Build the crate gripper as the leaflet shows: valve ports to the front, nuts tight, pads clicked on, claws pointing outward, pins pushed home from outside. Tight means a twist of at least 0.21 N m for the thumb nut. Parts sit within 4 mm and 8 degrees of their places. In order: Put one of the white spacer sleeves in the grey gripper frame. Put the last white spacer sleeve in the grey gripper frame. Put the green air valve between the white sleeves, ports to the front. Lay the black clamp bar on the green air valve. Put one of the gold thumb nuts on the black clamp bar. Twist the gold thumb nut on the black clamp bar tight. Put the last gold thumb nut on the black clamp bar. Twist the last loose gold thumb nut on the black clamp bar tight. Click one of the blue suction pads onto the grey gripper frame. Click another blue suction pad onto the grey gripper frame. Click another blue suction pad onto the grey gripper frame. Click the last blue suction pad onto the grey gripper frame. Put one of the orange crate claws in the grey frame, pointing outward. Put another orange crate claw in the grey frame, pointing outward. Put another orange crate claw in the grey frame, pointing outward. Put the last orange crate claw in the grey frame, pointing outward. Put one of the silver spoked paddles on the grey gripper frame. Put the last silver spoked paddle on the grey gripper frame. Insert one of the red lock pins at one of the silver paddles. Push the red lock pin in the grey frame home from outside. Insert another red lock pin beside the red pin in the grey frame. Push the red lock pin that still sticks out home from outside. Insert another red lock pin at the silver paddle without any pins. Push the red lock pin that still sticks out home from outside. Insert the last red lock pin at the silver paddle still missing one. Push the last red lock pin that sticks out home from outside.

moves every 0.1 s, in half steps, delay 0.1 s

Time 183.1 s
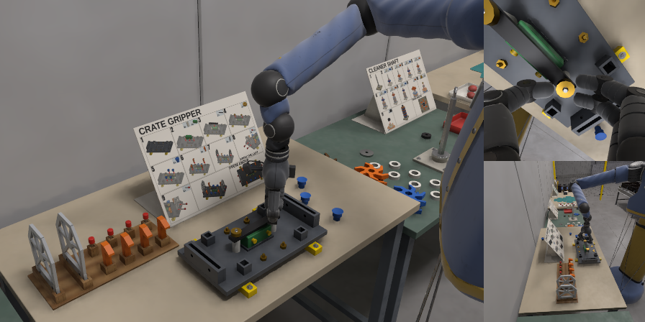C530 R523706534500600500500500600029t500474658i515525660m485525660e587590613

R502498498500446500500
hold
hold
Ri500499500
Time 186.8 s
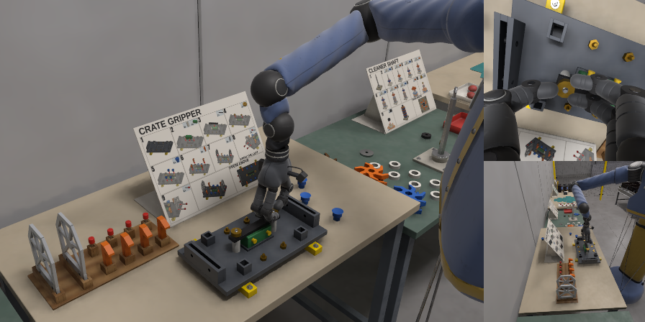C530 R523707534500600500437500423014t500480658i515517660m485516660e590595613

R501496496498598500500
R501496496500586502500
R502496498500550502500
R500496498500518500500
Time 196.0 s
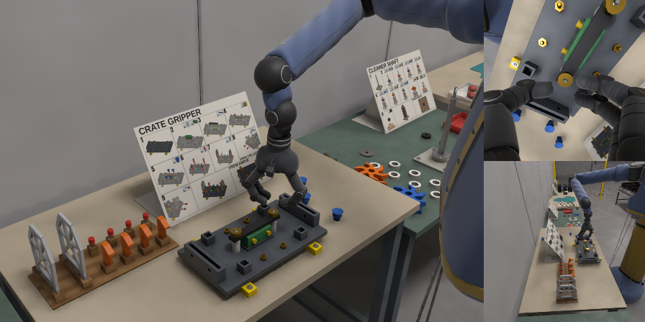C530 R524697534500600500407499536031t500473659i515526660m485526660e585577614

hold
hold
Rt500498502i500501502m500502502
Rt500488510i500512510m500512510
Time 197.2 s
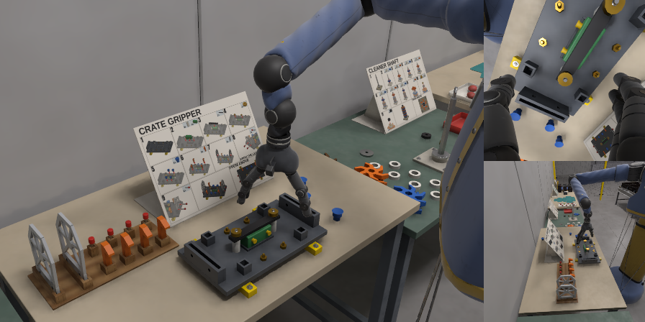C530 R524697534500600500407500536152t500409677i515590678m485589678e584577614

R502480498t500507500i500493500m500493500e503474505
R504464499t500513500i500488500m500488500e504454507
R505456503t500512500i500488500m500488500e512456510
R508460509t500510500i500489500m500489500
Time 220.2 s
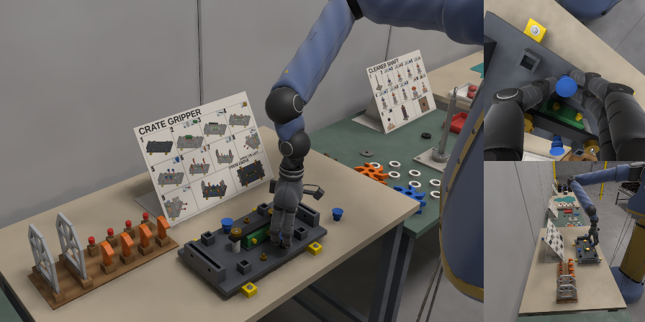C530 R530711516497600493468493405017t500479676i515518678m485519678e574579610

R502496498t500491500i500510500m500509500
Rt500493500i500510500
Ri500507500m500506500
hold
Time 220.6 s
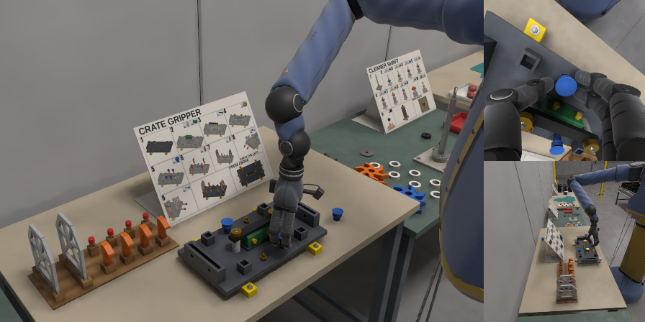C530 R530711516497600493468493405033t500471676i515527678m485527678e574579610

hold
hold
R502474498t500498500i500502500m500503500
R502448500e510466508
R505426503m500502500
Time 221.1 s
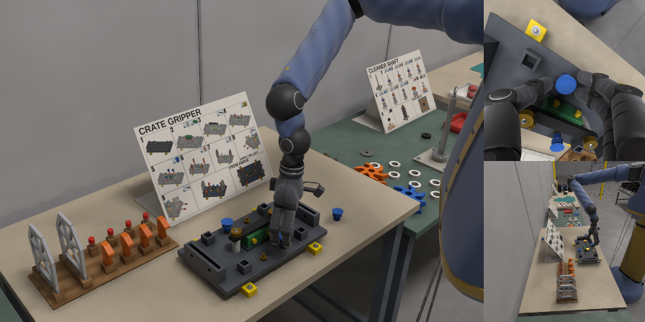C530 R530708516496600493468492406037t500470676i515529678m485529678e575578610

R514418509
R537428533502500498500
R561446561e604460538
R580476580504500497500
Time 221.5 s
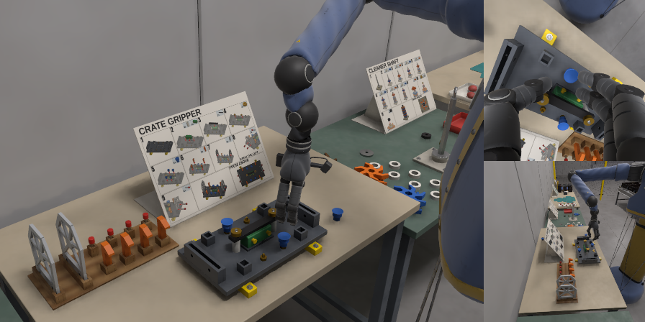C530 R535693522497600494468493405039t500469676i515531678m485530678e582568614

R589502586504500497500
R589516588504498497500
R587518588505498497500
R587522586
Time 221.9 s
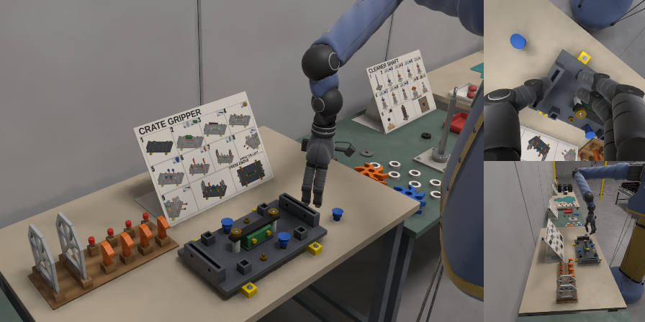C530 R553693540498600495469495405039t500469676i515531678m485530678e612566622

R584526583504500497500e648498504
R574548571504500499500
R556568554504500499500
R535572532
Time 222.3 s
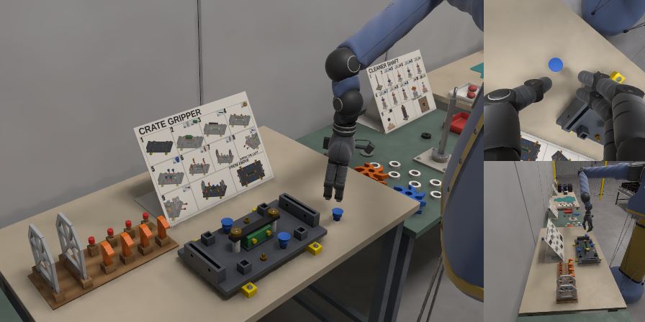C530 R570702557499600497469497405039t500469676i515531678m485530678e640567623

R513558514
R502532502
R502508498
hold
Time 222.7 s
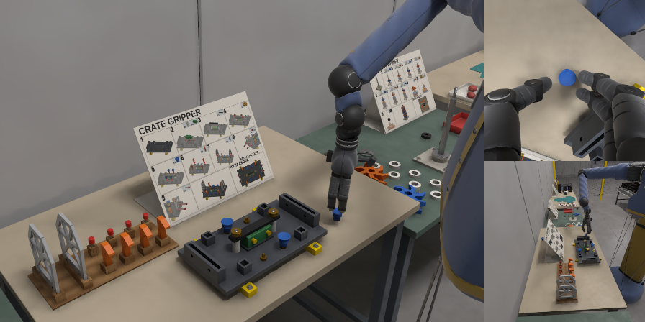C530 R573713560500600498469498405039t500469676i515531678m485530678e643570622

hold
hold
hold
hold
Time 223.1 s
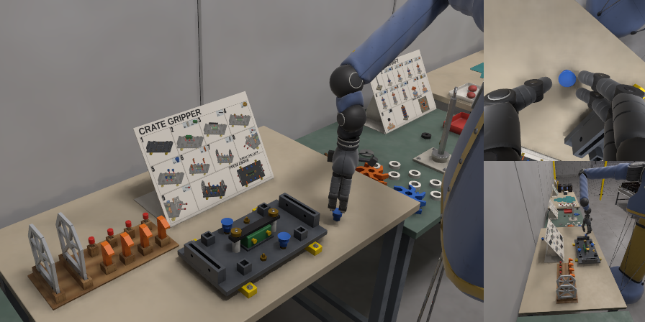C530 R573713560499600498469498405039t500469676i515531678m485530678e643570622

R499498496
hold
hold
hold
R499516496
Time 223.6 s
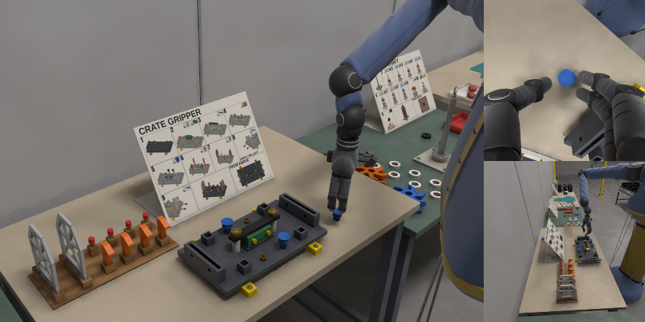C530 R573713560499600498469498405039t500469676i515531678m485530678e643570622

R499534496
R501542496
R502538498e482506500
R502522498e487502498
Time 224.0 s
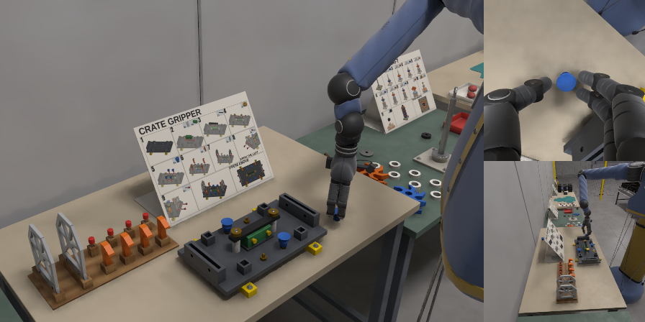C530 R573719560500600498469498405039t500469676i515531678m485530678e639572623

Re504502499
hold
hold
hold
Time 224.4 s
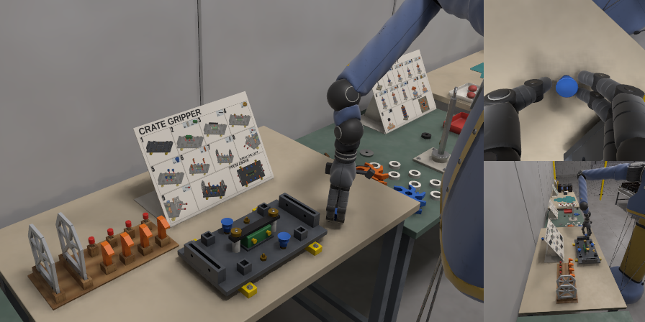C530 R573722560500600498469498405039t500469676i515531678m485530678e638573623

hold
Rt500508500i500492500m500492500
R502498498t500511500i500489500m500488500
Rt500511500i500489500m500488500
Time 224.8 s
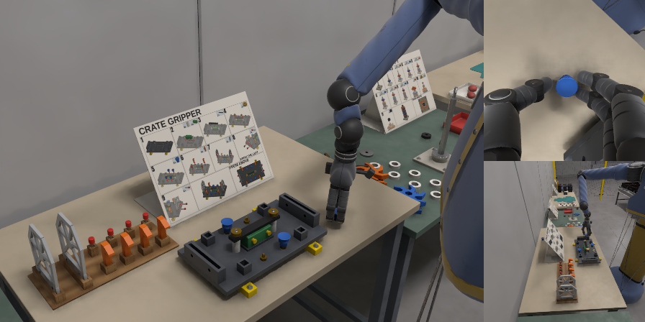C530 R573722560499600498469498405033t500472676i515527678m485527678e638573623

Rt500502500i500499500m500498500
Rt500509497i500493498m500492498
Rt500501500i500498500m500499500
Rt500510497i500492498m500491497
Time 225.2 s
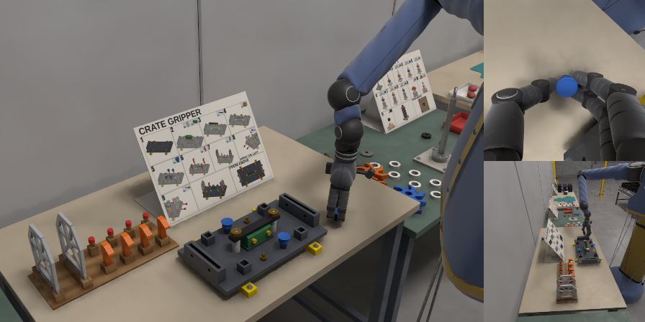C530 R573722560499600498469498405016t500481675i515520677m485519678e638573623

Rt500517493i500486495m500486495
Rt500523489i500482493m500481492
Rt500521490m500483493
Rt500520491m500484494
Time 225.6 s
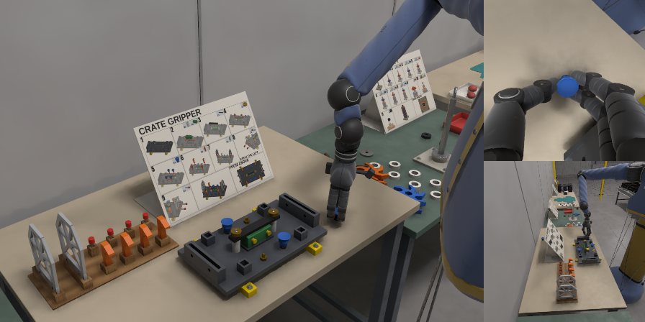C530 R573722560499600498469498405012t500483675i515518677m485516677e638573623

R502494498t500519492m500486495
R502490498t500518492i500484494
R500486498m500487495
R499480496t500517492m500488495
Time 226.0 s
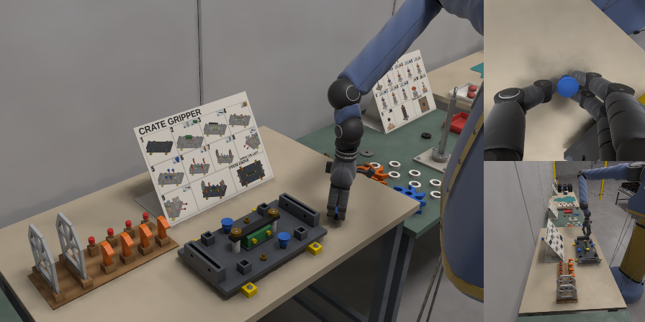C530 R573721560499600498469498405011t500483675i515519677m485515677e638573623

R501474496t500516493i500485494
R504472497m500489496
R502472498m500490496
R500478498
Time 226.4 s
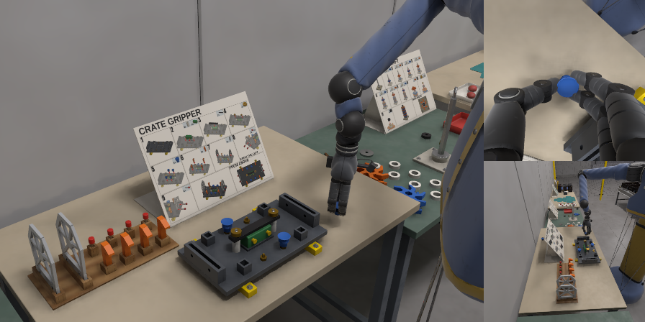C530 R573716560499600498469498405011t500483675i515519677m485514677e641571623

hold
hold
hold
hold
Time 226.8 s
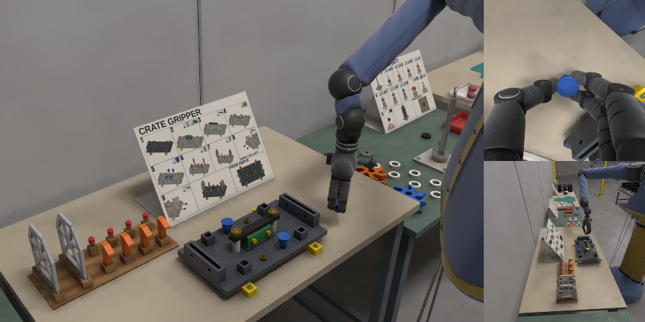C530 R573715560499600498469498405011t500483675i515519677m485515677e642571623

R504496497
hold
R504496497
hold
hold
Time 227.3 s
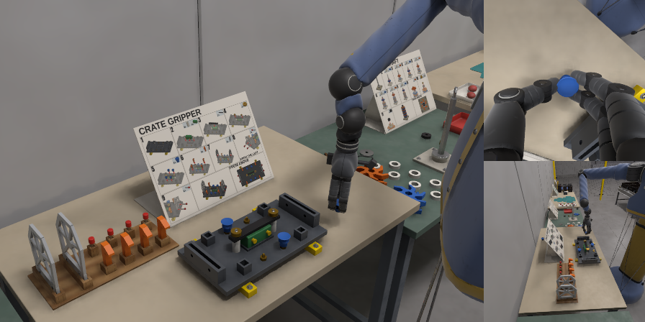C530 R573714560499600498469498405011t500483675i515519677m485515677e642571623

hold
R497470496500498500500
R489442494500496500500
R467426488500488500500
R437424480500480500500e456480505
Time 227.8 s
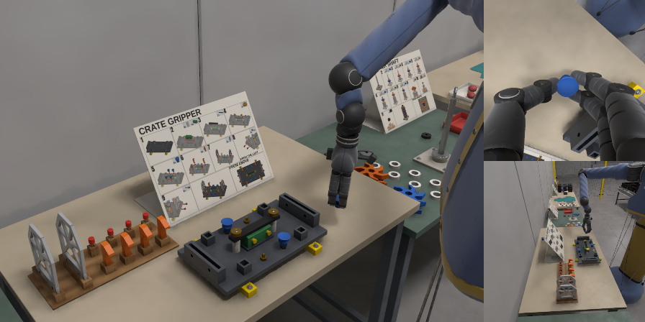C530 R572709560499600498471498404011t500483675i515519677m485515677e644569622

R409444474498470498500e411480504
R388466470498464498500e382482502
R379480468498462498500
R383482467498462498500
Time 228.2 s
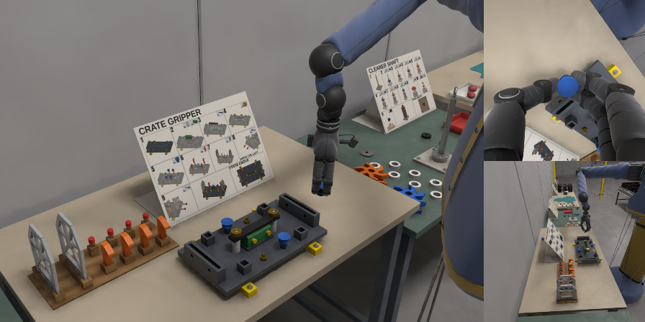C530 R554697555500600496490496401011t500483675i515519677m485515677e626565623

R385482466498462500500
R387482468498462500500e385488477
R385484468498462500500e384486471
R385492468498462498500
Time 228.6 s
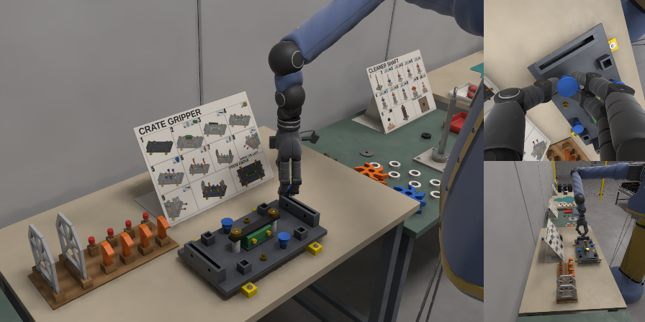C530 R529695549502600494519494402011t500483675i515519677m485515677e599563619

R400520471498468500500
R422548477498474500500
R456560486498484500500e450532477
R484554493e473524487
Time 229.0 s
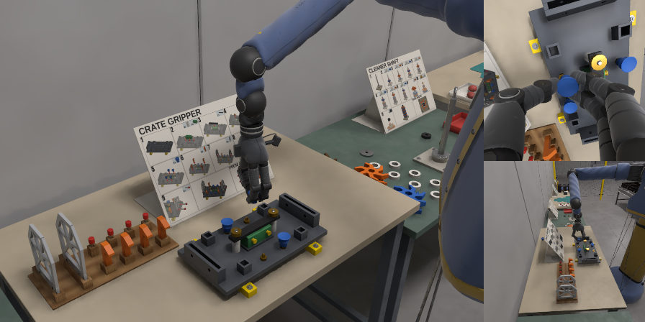C530 R507699544505600493542492409011t500483675i515519677m485515677e577565612

R500532498e495518497
hold
hold
hold
